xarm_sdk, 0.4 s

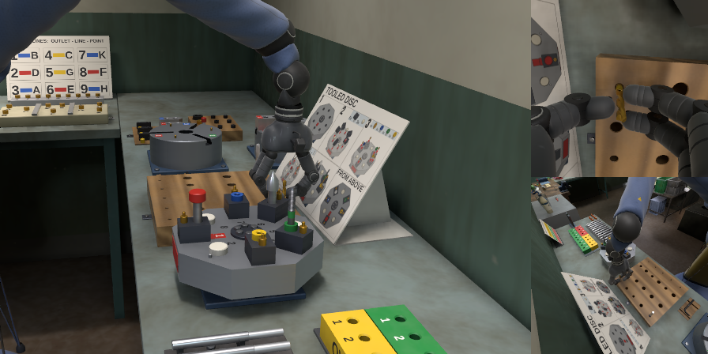R 635 -662 875, -3 1 -100, -92 39 3, 7, tips 0 -16 159, 15 13 160, -15 14 160. Camera -167 -1609 1356, 59 74 -33, 79 -61 3
arm.set_servo_cartesian([635.5, -662.2, 875.4, 178.3, 0.2, -113.3])
arm.set_gripper_position(39)
arm.move_thumb(0.0, -16.3, 158.7)
arm.move_index(15.2, 12.7, 160.2)
arm.move_middle(-15.2, 13.7, 160.1)

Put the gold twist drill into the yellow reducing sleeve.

arm.set_servo_cartesian([635.7, -662.2, 875.4, 178.3, 0.2, -113.3])
arm.set_gripper_position(0)
arm.move_thumb(0.0, -12.7, 158.3)
arm.move_index(15.2, 7.7, 160.2)
arm.move_middle(-15.2, 8.4, 159.6)
